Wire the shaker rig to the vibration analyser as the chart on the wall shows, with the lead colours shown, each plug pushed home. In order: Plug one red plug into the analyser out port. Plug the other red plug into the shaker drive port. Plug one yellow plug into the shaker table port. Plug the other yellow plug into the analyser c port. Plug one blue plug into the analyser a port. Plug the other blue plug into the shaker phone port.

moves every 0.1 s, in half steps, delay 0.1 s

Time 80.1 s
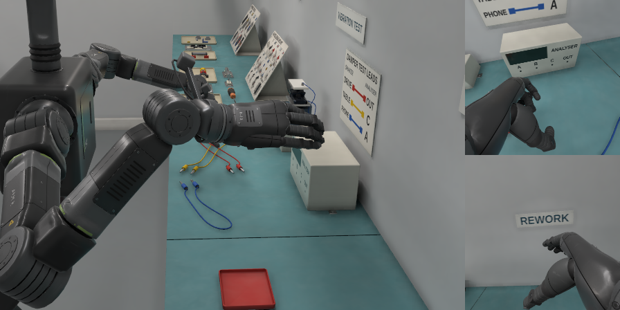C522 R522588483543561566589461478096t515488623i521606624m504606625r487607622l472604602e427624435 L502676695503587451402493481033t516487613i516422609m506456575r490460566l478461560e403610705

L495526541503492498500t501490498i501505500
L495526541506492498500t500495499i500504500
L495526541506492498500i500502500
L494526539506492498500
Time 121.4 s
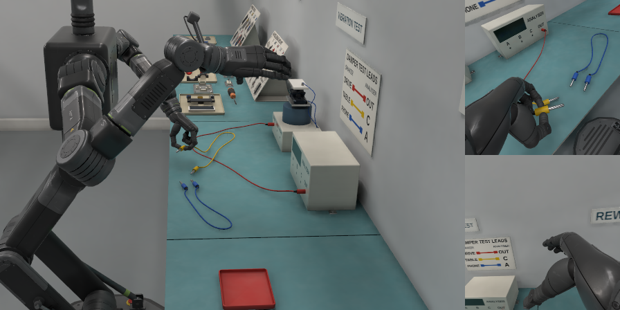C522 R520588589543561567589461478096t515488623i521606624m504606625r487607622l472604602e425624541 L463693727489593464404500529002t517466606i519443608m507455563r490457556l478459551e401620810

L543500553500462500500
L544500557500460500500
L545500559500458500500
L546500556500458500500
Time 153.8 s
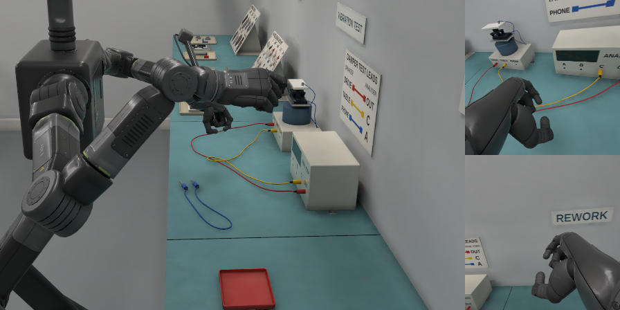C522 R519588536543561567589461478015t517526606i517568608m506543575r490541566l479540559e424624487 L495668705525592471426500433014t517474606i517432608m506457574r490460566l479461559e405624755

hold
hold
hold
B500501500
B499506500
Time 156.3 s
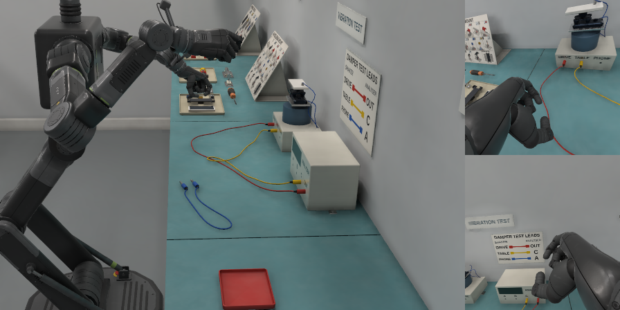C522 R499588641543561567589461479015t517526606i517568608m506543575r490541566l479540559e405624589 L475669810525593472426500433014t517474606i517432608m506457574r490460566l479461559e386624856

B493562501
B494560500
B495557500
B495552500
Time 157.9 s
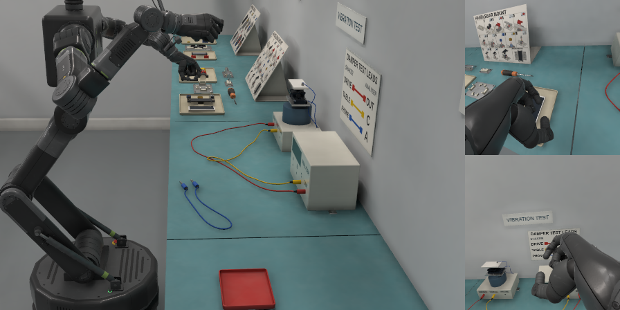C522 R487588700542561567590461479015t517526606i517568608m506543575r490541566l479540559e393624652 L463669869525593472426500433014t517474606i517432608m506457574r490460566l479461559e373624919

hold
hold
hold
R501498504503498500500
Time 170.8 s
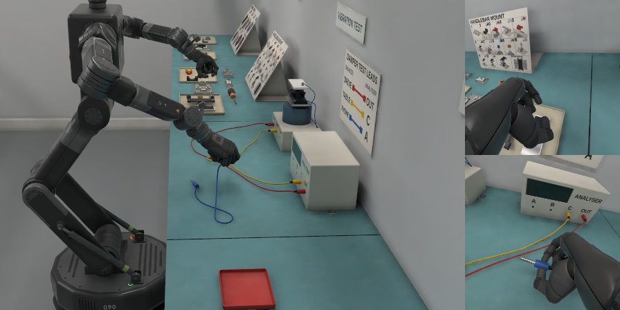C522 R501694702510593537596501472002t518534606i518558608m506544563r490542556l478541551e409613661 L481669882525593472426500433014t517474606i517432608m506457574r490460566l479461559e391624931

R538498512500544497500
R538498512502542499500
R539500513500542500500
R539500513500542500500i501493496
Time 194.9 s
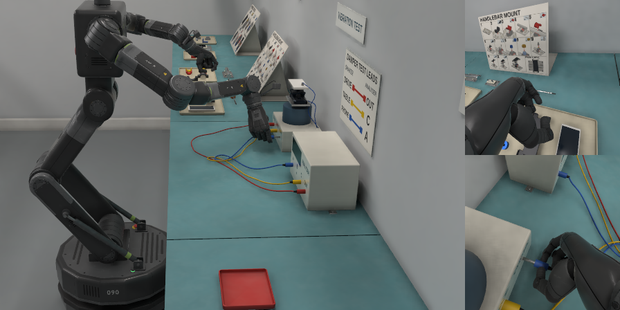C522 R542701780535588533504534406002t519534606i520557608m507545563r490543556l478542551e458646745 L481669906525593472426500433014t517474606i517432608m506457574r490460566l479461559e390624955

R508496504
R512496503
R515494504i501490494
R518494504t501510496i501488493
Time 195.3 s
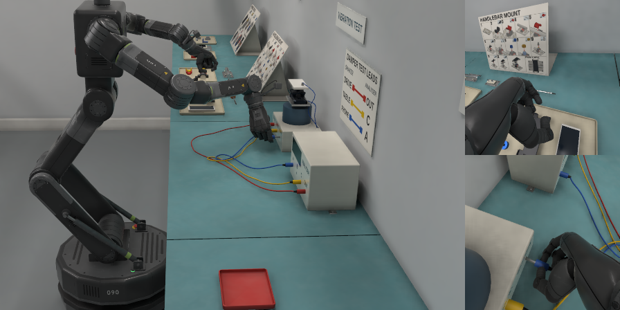C522 R543701780535588533503534406002t518534606i519557608m507545563r490543556l478542551e459646746 L480669906525593472426500433014t517474606i517432608m506457574r490460566l479461559e390624955

R520494503t502511495i502486491
R521496505t503513494i503485491
R518496504t503515492i504484489
R515494507t504516492i504482488
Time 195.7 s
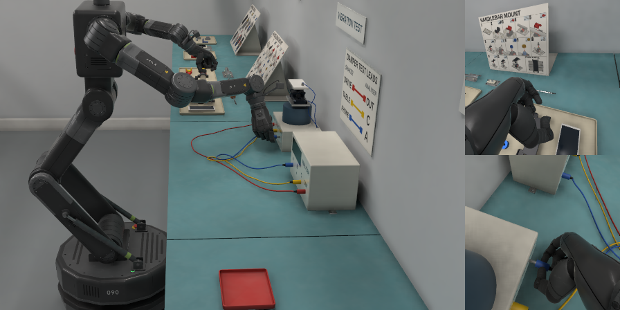C522 R545701780535588533503534406001t517535606i519557608m507545563r490543556l478542551e460645749 L480669906525593472426500433014t517474606i517432608m506457574r490460566l479461559e390624955

R516494505t504516492
R516494505
R519494506
R522494506
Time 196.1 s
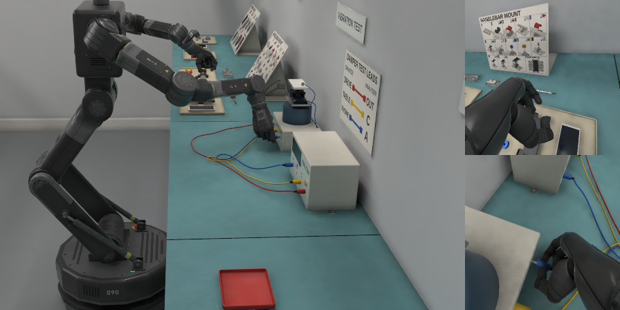C522 R546701780535588533503534406001t517535605i518557608m507545563r490543556l478542551e461644750 L480669906525593472426500433014t517474606i517432608m506457574r490460566l479461559e390624955

R525494507502498499500t503516491i504483489
R522494506
R516494505
R514494505
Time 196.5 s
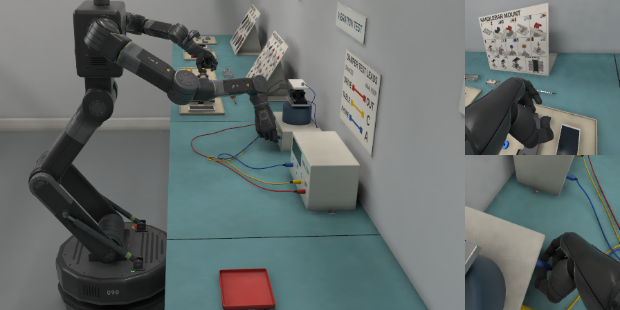C522 R549701780535588533503534406001t516535605i518557608m507545563r490543556l478542551e462643752 L480669906525593472426500433014t517474606i517432608m506457574r490460566l479461559e390624955

R512496503
R506496501
R499498498
R498498497
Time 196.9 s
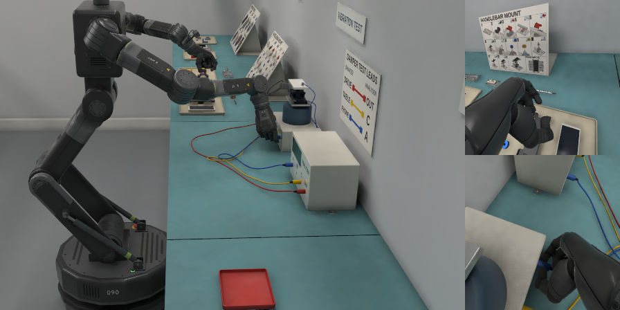C522 R549701780535588533504534406001t516535605i518557608m507545563r490543556l478542551e462643752 L480669906525593472426500433014t517474606i517432608m506457574r490460566l479461559e390624955

hold
hold
hold
R499498498
R496498498t502513493i503487492
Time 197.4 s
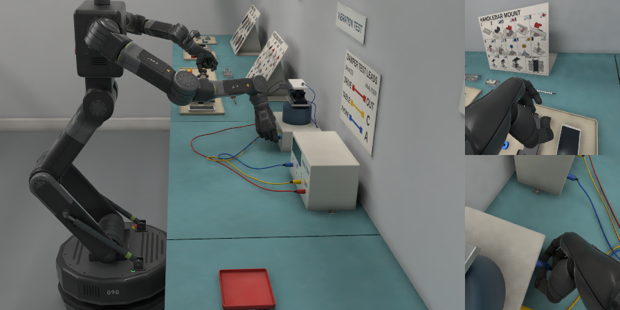C522 R548701780535587533504534406001t517535606i518557608m507545563r490543556l478542551e461644751 L480669906525593472426500433014t517474606i517432608m506457574r490460566l479461559e390624955

Rt501504498i501495498
Rt500499500i500501500
Rt500499500
Rt500498500i500501499
Rt500497500i500502499
Rt499494501i499507499m500500502r500499501l500499501
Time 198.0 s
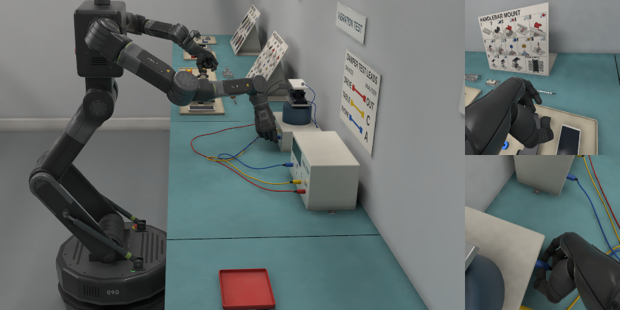C522 R548701780535587533504534406004t517533606i518559608m507545563r490543556l478542551e461644750 L481669906525593472426500433014t517474606i517432608m506457574r490460566l479461559e390624955

Rt500491501i499509500m500499506r500499502
Rt500495500i499507500r500498506l501498505
Rt500499499i499503500m500500506r500499504l501499504
R496496498m500500506
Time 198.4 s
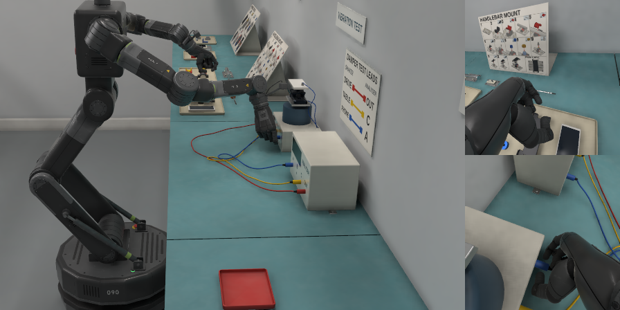C522 R548701780535587533504534406016t517525607i517568608m507544568r490541558l478540553e461644750 L481669906525593472426500433014t517474606i517432608m506457574r490460566l479461559e390624955

R488486497t500501500r500498503l501499503
R475474496i500499500r500498503e493496470
R454458494r500499503l500499503e485498449
R431448494r500500502
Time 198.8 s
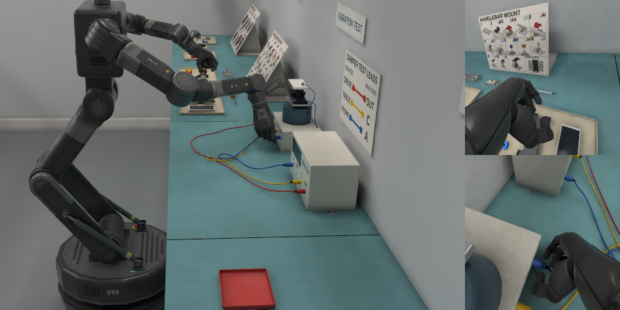C522 R546698780535587533504534406015t517526606i517568607m507544574r490539563l479539557e460644747 L481669906525593472426500433014t517474606i517432608m506457574r490460566l479461559e390624955

R414442491
R406438490t500497500i500503500r500501501l500501501
R402440492t499492500i499509500m500500501r500501501
R402440492t498489504i498514505r500501501e473496446
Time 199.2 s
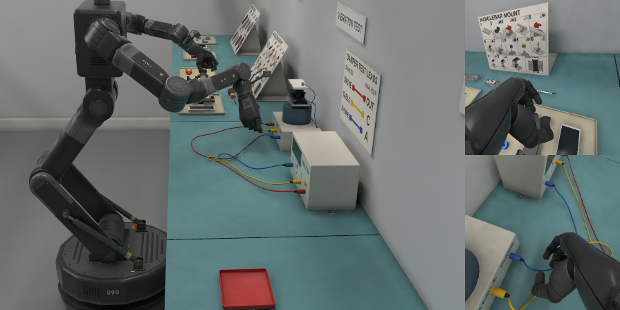C522 R530688779536587533504534406015t517526606i517568607m507544574r490539565l478539559e455645734 L480669906525593472426500433014t517474606i517432608m506457574r490460566l479461559e390624955

R407442491t498489505e477492452
R414448491e479492461
R435460493
R458474496
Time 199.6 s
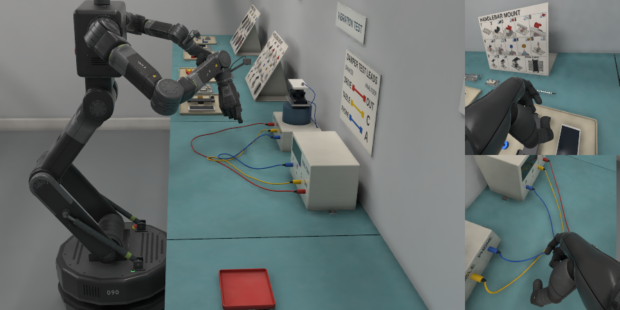C522 R512676777536587533504534406034t515513611i515581612m507544574r490540566l478539559e449644724 L480669906525593472426500433014t517474606i517432608m506457574r490460566l479461559e390624955

R479488498
R492494499
hold
hold
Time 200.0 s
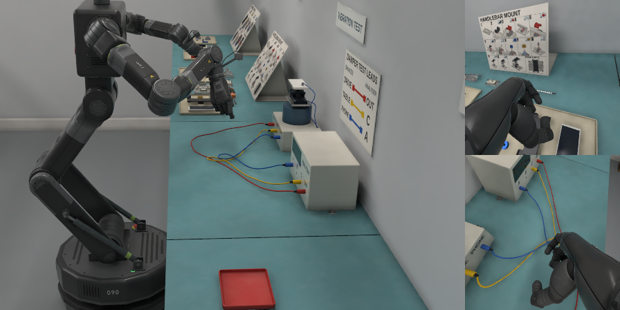C522 R506673777535587533504534406035t515512611i515582612m507544574r490540566l478539559e448644722 L480669906525593472426500433014t517474606i517432608m506457574r490460566l479461559e390624955

hold
hold
hold
hold
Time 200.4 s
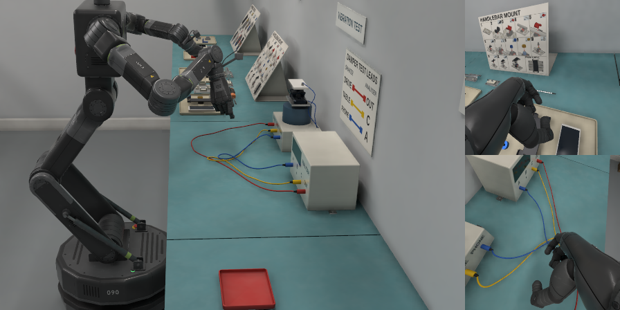C522 R506673777535587533504534406035t515512611i515582612m507544574r490540566l478539559e448644722 L480669906525593472426500433014t517474606i517432608m506457574r490460566l479461559e390624955

hold
hold
hold
hold
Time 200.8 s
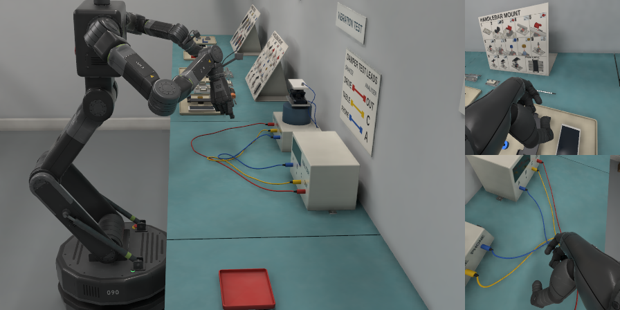C522 R506673777535587533504534406035t515512611i515582612m507544574r490540566l478539559e448644722 L480669906525593472426500433014t517474606i517432608m506457574r490460566l479461559e390624955

done
